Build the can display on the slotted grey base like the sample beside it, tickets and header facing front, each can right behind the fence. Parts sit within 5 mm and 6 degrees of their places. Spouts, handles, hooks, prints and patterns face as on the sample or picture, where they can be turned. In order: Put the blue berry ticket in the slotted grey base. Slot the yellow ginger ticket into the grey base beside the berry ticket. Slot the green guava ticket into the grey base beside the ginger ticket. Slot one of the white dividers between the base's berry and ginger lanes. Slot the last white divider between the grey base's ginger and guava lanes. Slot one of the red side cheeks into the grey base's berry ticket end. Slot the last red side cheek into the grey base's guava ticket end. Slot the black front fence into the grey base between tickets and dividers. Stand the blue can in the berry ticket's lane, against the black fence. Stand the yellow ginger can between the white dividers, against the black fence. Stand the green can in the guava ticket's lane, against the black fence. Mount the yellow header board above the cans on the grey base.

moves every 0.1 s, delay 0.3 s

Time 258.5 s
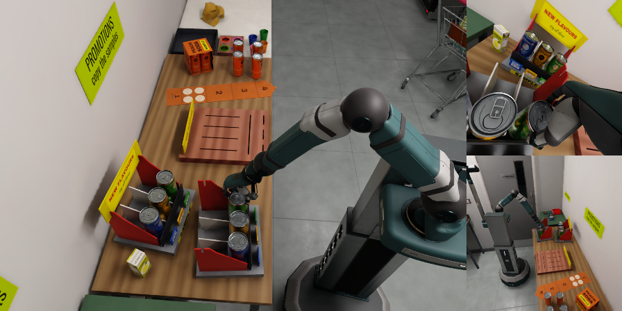C551 R500756407511599489411514543042t515508625i515585626m506545563e569628385

R501502500t501518499
R501504500t501513499i501488499
R500503500t500504500i500496500
R500502500t500499500i500501500
R501501500t500498500i500504500
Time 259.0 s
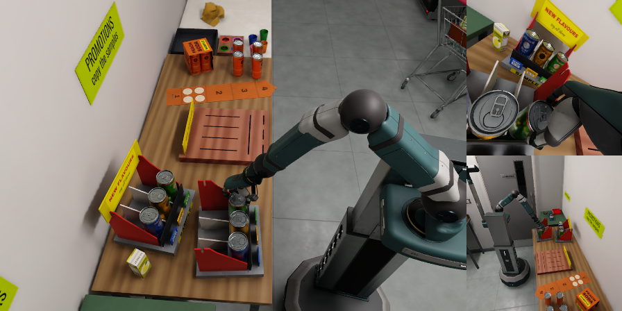C551 R500758407510599489411514543042t515508624i515585625m506545563e568630386

R501500500t500496500i500506500
R500499500t500496500i500506500m500499505
R500498500m500498507
R500495499t500499500m500498507
R501491499m500500506
R500485500m500501504
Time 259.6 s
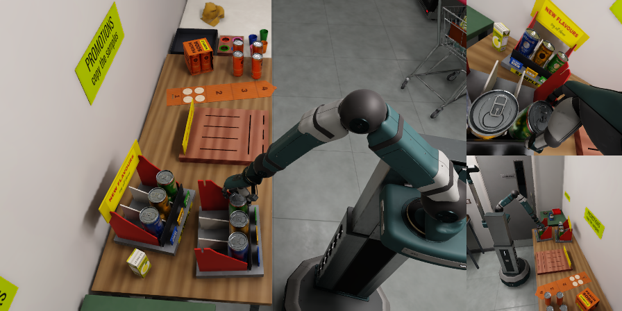C551 R500758407511599489411514543051t515502624i515591625m506544566e568630386

R500482500m500501503
R500484500
R500487500
R500493500
R500497500
